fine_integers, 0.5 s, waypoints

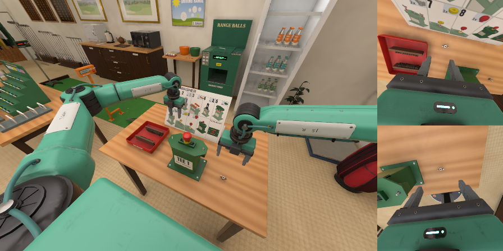R 472 10 196, 0 0 -100, 1 -100 0, 94. L 640 374 178, 0 0 -100, 0 -100 0, 46. Base. Head 26 42. Camera 131 37 639, 67 32 -67, 44 -90 0
47175,1023,19617,-31368,-149,-53,9370,63997,37405,17825,-31373,-6,50,4628,0,0,0,4516,7315

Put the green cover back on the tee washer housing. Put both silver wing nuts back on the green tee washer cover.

47293,891,7034,-31382,-138,-55,9370,63799,34783,6839,-31461,-10,34,4628,-4,-2,1,4508,7316
